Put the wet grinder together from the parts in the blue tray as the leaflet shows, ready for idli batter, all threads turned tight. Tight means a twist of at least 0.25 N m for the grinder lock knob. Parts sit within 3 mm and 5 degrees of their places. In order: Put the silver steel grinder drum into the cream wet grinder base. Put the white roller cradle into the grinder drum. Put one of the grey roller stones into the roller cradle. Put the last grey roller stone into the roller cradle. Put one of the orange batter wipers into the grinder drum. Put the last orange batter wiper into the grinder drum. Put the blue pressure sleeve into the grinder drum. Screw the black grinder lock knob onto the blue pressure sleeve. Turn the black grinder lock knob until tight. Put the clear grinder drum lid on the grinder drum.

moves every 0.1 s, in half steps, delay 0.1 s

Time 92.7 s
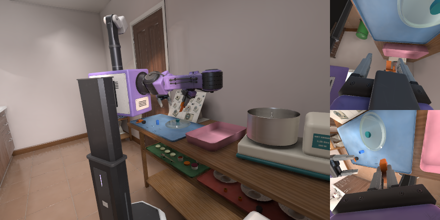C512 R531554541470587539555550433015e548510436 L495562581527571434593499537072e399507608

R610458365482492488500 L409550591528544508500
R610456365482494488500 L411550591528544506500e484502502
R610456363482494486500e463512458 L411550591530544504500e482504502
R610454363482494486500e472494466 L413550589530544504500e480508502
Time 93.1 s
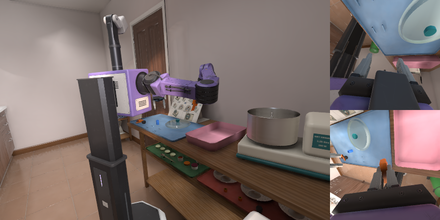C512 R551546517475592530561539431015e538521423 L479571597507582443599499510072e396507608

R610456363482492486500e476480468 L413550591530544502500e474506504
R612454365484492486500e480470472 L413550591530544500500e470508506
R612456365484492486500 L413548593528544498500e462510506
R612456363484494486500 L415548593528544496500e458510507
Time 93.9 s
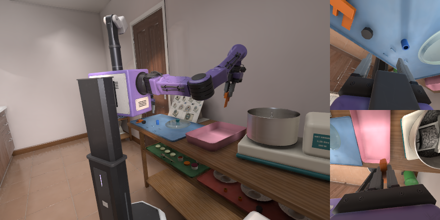C512 R587533472488598513571518431015e533510416 L452586627490596473592499461072e382511610

R616494359484492484500 L421546591526544488500
R618498359486494484500 L421544591524544486500
R606510371486494484500 L427542585524540486500
R589534393488494486500 L435536577520536486500
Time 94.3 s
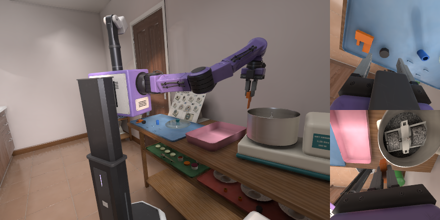C512 R605532449495600505574507433015e535505418 L440594642492599489580499440072e372514609

R561558425 L447532565516530488500
R535576458 L457524553512524490500e464518490
R516584484498500496500 L470518536510518492500
R504588496
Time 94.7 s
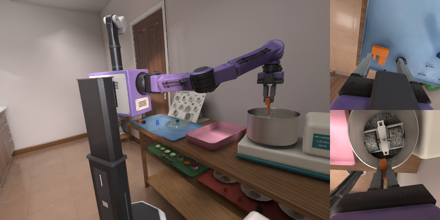C512 R615541437499600500576501435015e536508419 L431599653498600498568500427072e366517608

R500586500
R500578500 L498500502
R500560500
R500536500
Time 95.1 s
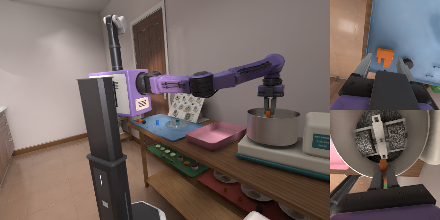C512 R615555437500600500576500435015e534512418 L430600654500600500566500425072e365517608

hold
hold
hold
hold
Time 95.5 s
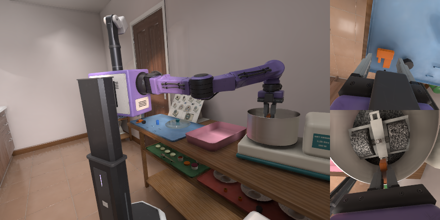C512 R615558437500600500576500435015e534512417 L430600654500600500566500425072e365517608

hold
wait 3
R500508500 L500514498498500500497
R502518500 L502530498498500500497
R502524500 L502544496
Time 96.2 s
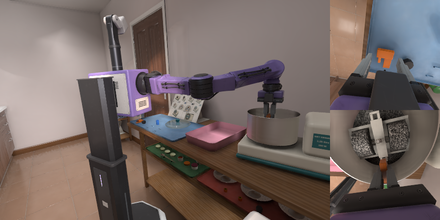C512 R615558437500600500576500435015e534512417 L430600654500600500566500425069e365517608

R500520500 L500550498
R500512500 L498546498
L500540500
L500526500
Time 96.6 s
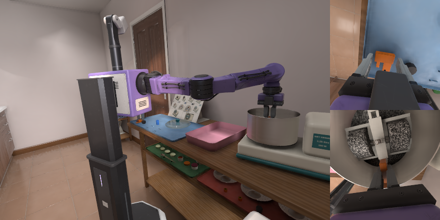C512 R615562437500600500576500435015e534513417 L430608654500600499566499425069e368521608

L500514500
hold
hold
hold
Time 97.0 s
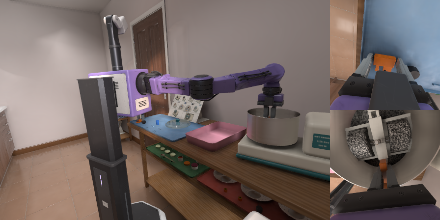C512 R615562437500600500576500435015e534513417 L430611654500600499566500425069e369522608

hold
R500512500 L500500500500498500460
R500524500 L500500500500498500460
R500528500 L500500500500500500460
R500524500 L500500500500500500490
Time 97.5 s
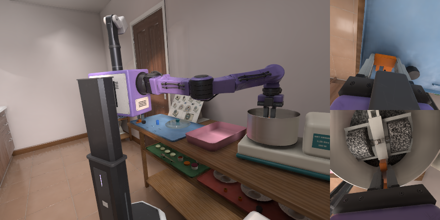C512 R615563437500600500576500435015e534514417 L430611654500600499566500425057e369522608

R500514500 L500500500500500500490
L500500500500500500490
hold
hold
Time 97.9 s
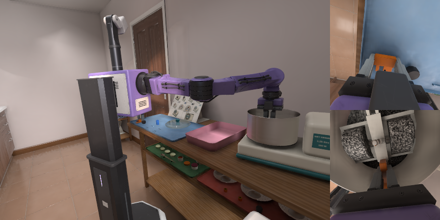C512 R615566437500600500576500435015e534515417 L430611654500600499566500425057e369522608

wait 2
R500500500500498500525 L500484500
L502466500e488490498
L508438494502504498500e474478496
R498496500 L518422482504512494500
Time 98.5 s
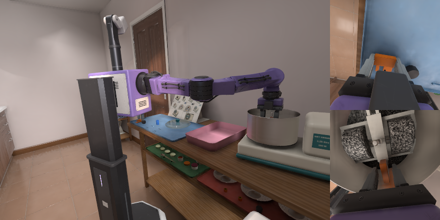C512 R615567437500600500576500435040e534514417 L430608654500600500566500425057e367520608

R498474500 L542424459508526490500
R498446500 L563438439510540484500
R494408506500502502500 L581454423512550480500e482492496
R482386520500504504500 L589460415512556476500
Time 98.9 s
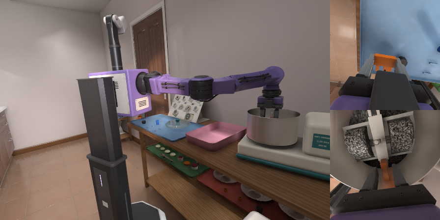C512 R615562437500600500576500435040e534513417 L437596647506600504554500416057e362516607

R453404557502506510500 L591462413512556474500
R421440593504510516500 L591462411510556474500
R397476619504512520500 L591462409506556472500e502506500
R388492629506516522500 L593462407504558472500e510510502
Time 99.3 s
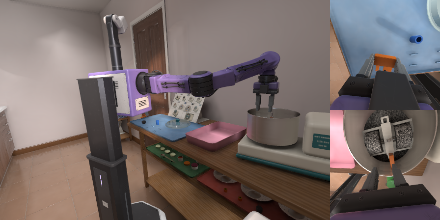C512 R609548444497600502574504433040e533510417 L450591635520598506529500404057e361515607

R386500631506516524500 L591462407502558472500e512516502
R384500633508516524500 L591460407500556472500
R384502633508516524500 L589462405498556472500
R384502635510516524500 L589462403496556472500
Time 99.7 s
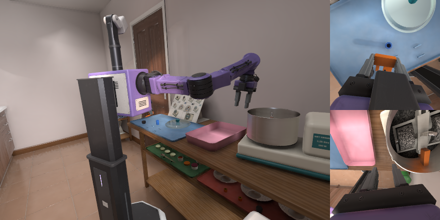C512 R589547468484599506566515427040e533513416 L466584617537593497493499400057e365518608

R386504635510514524500 L589460403494556472500e542520505
R386504635512514524500 L589460403492556472500
R386504635512514524500 L587460403490556474500
R384504635512516522500 L587460403488556474500
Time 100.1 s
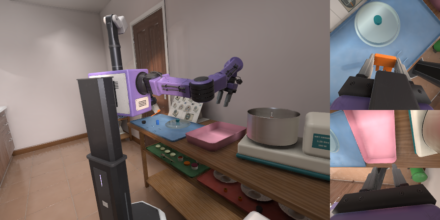C512 R571547490473595513557527423040e536517420 L481577601547586480461500408057e373520609

R384502635512516522500 L585460401486556476500e576528499
R384502635512516522500 L583458401484556476500e584532495
R386502635514516522500 L581458399482556478500e592536489
R386502635514516522500 L581458401480556480500e602532483
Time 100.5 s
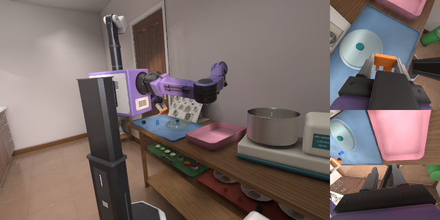C512 R553548512464591522547538420040e541518426 L494571585548577458434500425057e386525608

R386502635516516522500 L579458401478556482500e612528475
R388502635516516522500 L577460403478556482500e618526465
R390502631516516520500 L569462409478550484500
R396502623514516520500 L561466419480544488500
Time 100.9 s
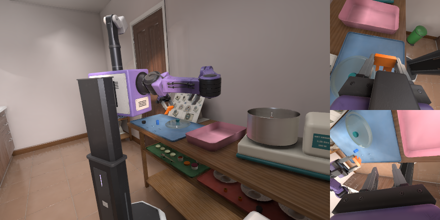C512 R538549531457585530537547420040e546513433 L506565571539568437416499446057e400528605

R413502603514514516500 L547472435484536492500
R433500579512512514500 L537478452488528494500
R461500546 L522486472
hold
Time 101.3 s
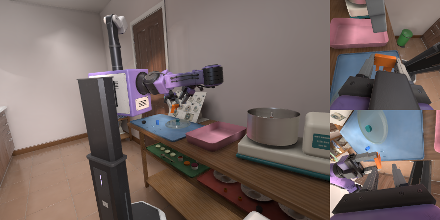C512 R522549550452578540526556421040e552502445 L515560558525558422405500469057e418529597

hold
hold
L500500500
hold
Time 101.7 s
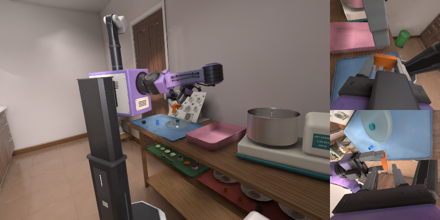C512 R521549552452577541525557422040e552502446 L516559557525557422405500470057e418529596

hold
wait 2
R490512510e504500512
R480524518e506494526
R472538524498498500500e510492538
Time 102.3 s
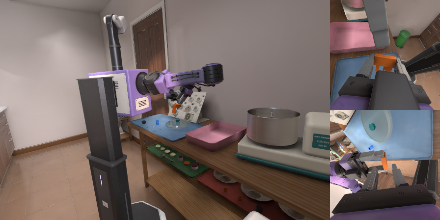C512 R520550553452577542524557422040e553502447 L516559557525557422405500470057e418529596

R470542526
R472542522
R474538518
R482526512
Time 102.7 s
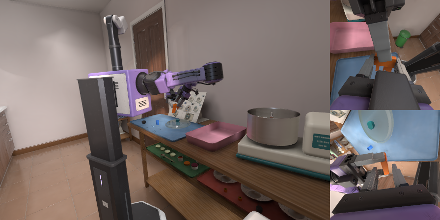C512 R516556557451577540525557422040e554500452 L516559557525557422405500470057e418529596

hold
hold
hold
hold
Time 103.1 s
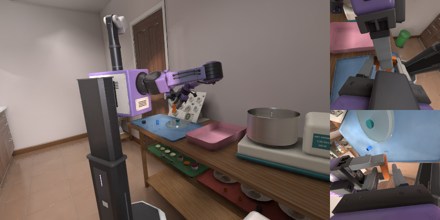C512 R514559558451577540525557422040e555500455 L516559557525557422405500470057e418529596

R500498500500500500460
hold
hold
hold
R500500500
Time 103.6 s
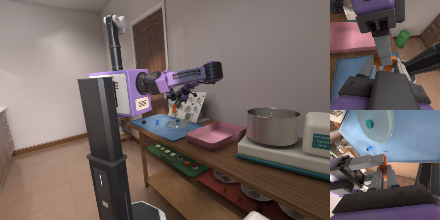C512 R514559558451577540525557421015e555500455 L516559557525557422405500470057e418529596

hold
hold
L498500498500500500515
hold
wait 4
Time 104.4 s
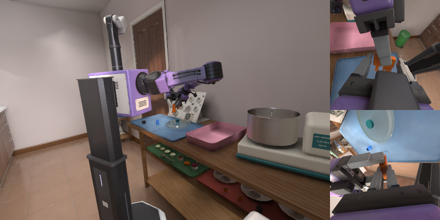C512 R514559558451577540525557422015e555500455 L516559557525557422405500470072e418529597

L498496508
L494488520
L486476536500498500500
L479464552502494500500
R510496492500508498500 L465462562506484502500e446480533
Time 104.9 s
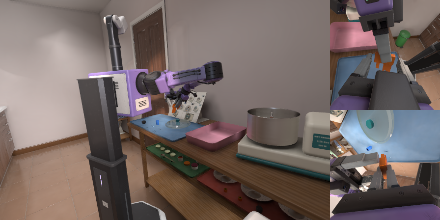C512 R514559558451577540525557422015e555500455 L514556562526557422405500469072e416527598

R532490480496520498500 L451470565514468506500e413482543
R563480457492538496500 L437480561518454510500
R597470435486554496500 L431486555520444512500
R621464419484568498500 L429488551520442514500
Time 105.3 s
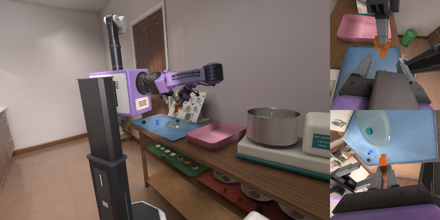C512 R522556553459579545512554417015e552504444 L505552572539565435414500449072e400523606

R637460408482578500500 L429490551518442516500
R643460404480582502500 L429490553518442518500e396450517
R645460402478584504500e445562427 L427492555516442520500e404450509
R643460400478582506500e453542445 L425492555514442522500e412450503
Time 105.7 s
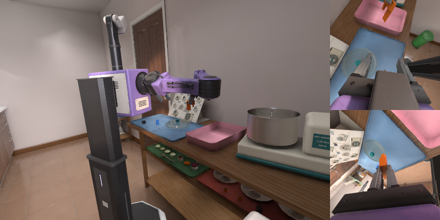C512 R545550537480584551474546415015e542518428 L494551581551575458436500423072e382515610

R643460398480582508500 L423492555512442522500e420448499
R643460396482582508500 L423492553510442524500e430448493
R645458396482584510500 L421492553510440524500e436450489
R645458396484584514500e490496488 L421490553508440526500e444456487
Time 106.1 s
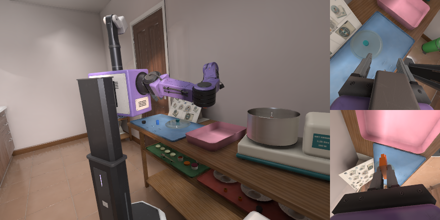C512 R567543520498588547436535432015e537522422 L481549590551583480465500406072e369507609

R643458396486584516500 L419490553506440526500
R641456396490584516500 L419490551502442526500
R639458394490584516500 L417492551500442528500
R641462394494584518500 L417492549498442528500
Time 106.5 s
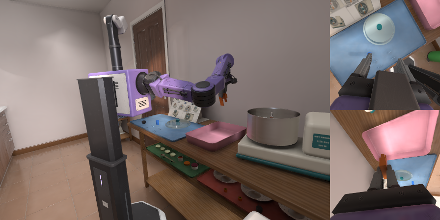C512 R587537506509591541411526462015e536521421 L470548597545590497494500400072e363502607

R641468396496584520500 L417490549496442528500e468476486
R643476394498586520500 L417490549494440526500
R643484394500586518500 L417490547492440526500
R641490394502586518500 L415490547490440526500
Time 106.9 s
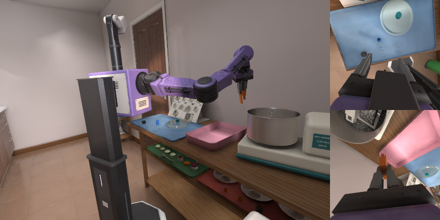C512 R613532486516593532402512513015e541515425 L455546606528595509532499405072e355497604

R641494394504586516500 L415490545488442526500
R631508402506580514500 L415488543486442524500
R611530417506568512500 L417488543484442522500
R579554441504550506500 L418488541482444520500e476494486
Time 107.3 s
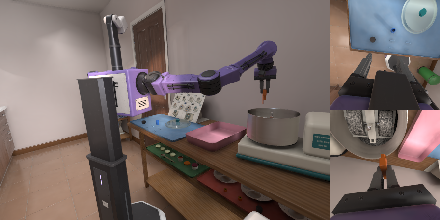C512 R634533470520594527417502555015e547509433 L441544614513599509561499421072e350494601

R544570467502528502500 L424490537482448518500e482494488
R520580486 L436490531484454516500e486498492
R506586494 L448492525488462512500
R502584498 L464494516490474510500
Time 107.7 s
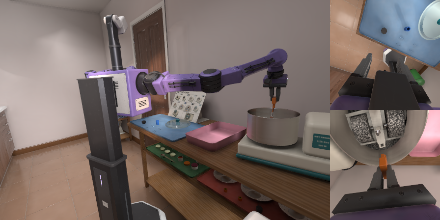C512 R640545465522594525424501565015e547510434 L430543619503600502581499441072e347493600

R500580500
R500560500
L498500502
R500514500 L498500502500500500500
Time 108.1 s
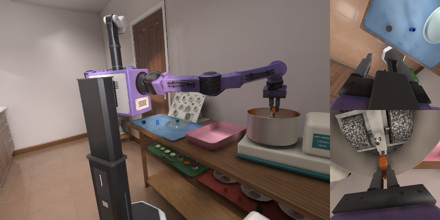C512 R640556465523594526424501565015e546511432 L427542620500600500584500446072e346493599

hold
R498500500
L500500500
hold
hold
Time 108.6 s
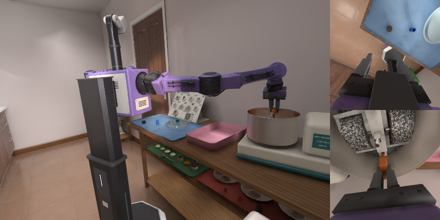C512 R640557465523594526424501565015e546512432 L427542621500600500584500446072e346493599

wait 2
R500510500
R502520502502500502500
R502526502
R502522500
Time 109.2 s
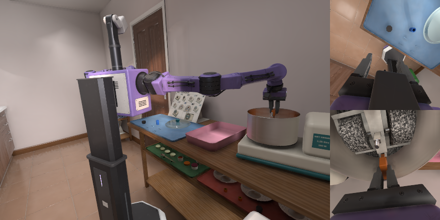C512 R640558466522594526424500565015e546512432 L427542621500600500584500446072e346493599

hold
hold
hold
hold
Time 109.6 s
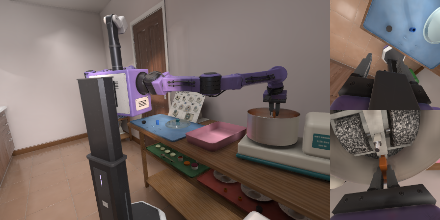C512 R640561465522594526424499565015e546512432 L427542621500600500584500446072e346493599

hold
R500512500
R500524500
R500528500
R500524500
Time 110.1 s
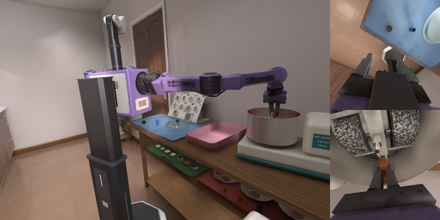C512 R640563465522594526424499565015e546512432 L427542621500600500584500446072e346493599

hold
hold
hold
R500502500500500500515
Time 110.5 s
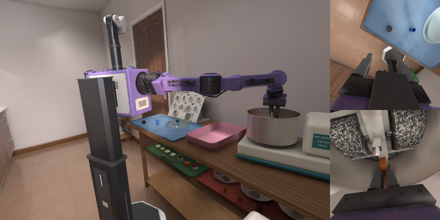C512 R640565466522594526424500565015e546512432 L427542621500600500584500446072e346493599

hold
hold
hold
hold
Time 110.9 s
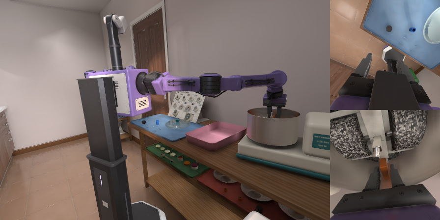C512 R640565466522594526424499565030e546512432 L427542621500600500584500446072e346493599

hold
R498494500
R500472500
R498444502
R486406510500498500500
R468386524498492500500
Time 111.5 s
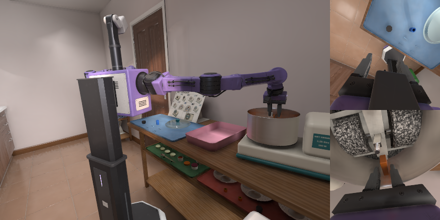C512 R640558466522594527424499565030e546512432 L427542621500600500584500446072e346493599

R431408551496482502500
R395446577494472504500
R369482596492464506500e472520460
R357498604490462506500
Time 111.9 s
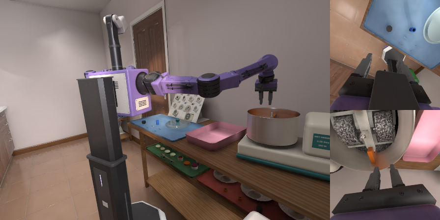C512 R626546476518595527416500555030e543514427 L427542621500600500584500446072e346493599

R355510606490460506500
R353518606492460506500
R355530604492460506500
R357540604492462506500
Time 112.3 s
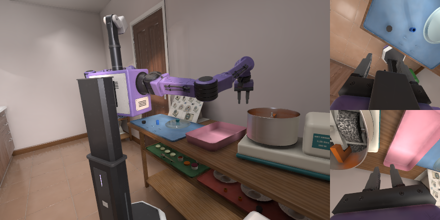C512 R603548494510596524406501535030e539516424 L427542621500600500584500446072e346493599

R359548602492462504500
R359552602492462504500
R359552600492462504500
R359552600492462504500
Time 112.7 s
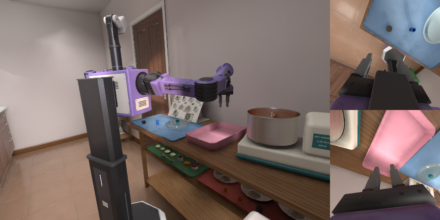C512 R581556510504598521401501515030e541516425 L427542621500600500584500446072e346493599

R359554600492462502500
R359554600492462502500
R361554600492462500500
R361554598492462500500
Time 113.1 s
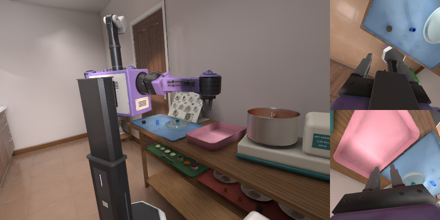C512 R559565527500599516400501494030e548511435 L427542621500600500584500446072e346493599

R361554598492462500500 L500500500
R361556598492462500500e542450647
R361554600492462500500e532466664
R361554600492462500500e518478674
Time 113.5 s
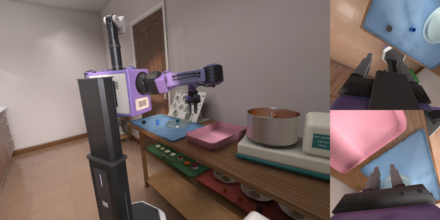C512 R538573543498599510404501473030e556502457 L427542621500600500584500446072e346493599

R361554600492462500500
R361554598494462498500
R361554600494462498500
R361554598494462498500
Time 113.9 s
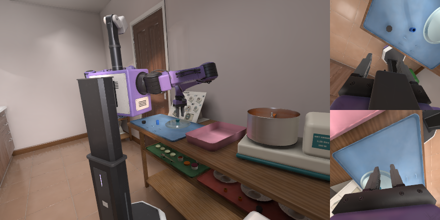C512 R516582560498600504411501454030e555500487 L427542621500600500584500446072e346493599

R365552598494464498500
R371550592494466498500
R393542577496472496500
R417532557498478498500
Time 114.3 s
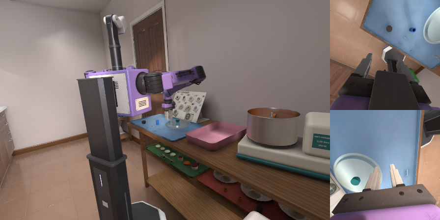C512 R496590575500600500422500437030e543504513 L427542621500600500584500446072e346493599

R450520533500486498500
R476510514
hold
hold
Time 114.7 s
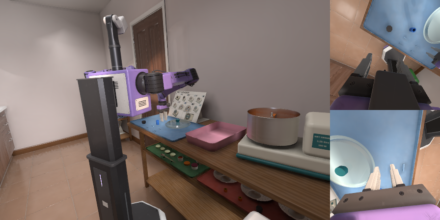C512 R490592579501600499426500433030e538506519 L427542621500600500584500446072e346493599

hold
hold
B503500505
B512500518
R500500502 L500500500 B525501537
